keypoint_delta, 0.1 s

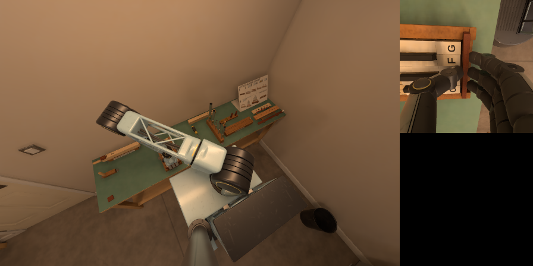R -238 1168 368, 5 100 -8, 47 -9 -88, 4, tips 0 -16 176, 30 11 178, 0 11 178, -30 12 178. Base. Camera 1229, 0 86 51, 100 0 0

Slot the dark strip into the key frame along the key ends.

R500500500502500496497501504t500501500i500500500m500500500r500500500 B500500500
